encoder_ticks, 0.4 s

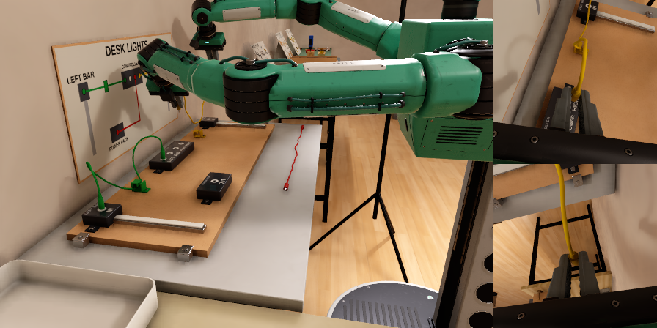R joints 115 25 -127 50 95 -96 -71, 771 -424 253, -3 -49 -87, 100 -6 0, 10. L joints 88 15 -81 56 115 -64 -49, 773 -41 180, 7 -70 -71, -100 -10 0, 10. Torso joints 569. Base. Camera 331 992 425, 20 -90 -37, -98 -22 -1
3351,2337,607,2616,3129,956,1244,10,3045,2215,1130,2689,3358,1320,1487,10,569,0,0,2048

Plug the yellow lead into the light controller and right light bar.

3352,2337,608,2618,3129,955,1246,0,3051,2229,1116,2717,3366,1332,1499,0,569,0,0,2048
